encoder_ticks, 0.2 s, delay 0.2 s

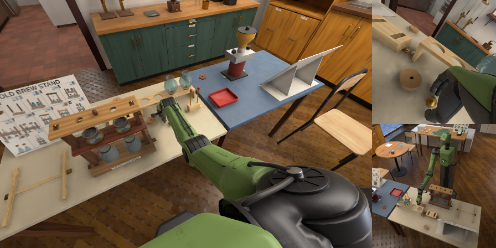R joints 40 -1 49 -52 -1, 699 -147 9, 0 0 -100, 100 2 0, 38, tips 15 20 124, 23 74 125, 6 73 125, -10 40 66. Torso joints 667. Base. Head -25 52. Camera 118 -32 685, 56 -26 -79, -42 -91 0
2506,2041,2601,1457,2040,38,15,20,124,23,74,125,6,73,125,-10,40,66,667,0,0,2048,1763,2640

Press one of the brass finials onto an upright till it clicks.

2506,2041,2602,1456,2040,27,15,25,124,23,68,125,6,68,125,-10,40,66,667,0,0,2048,1763,2640
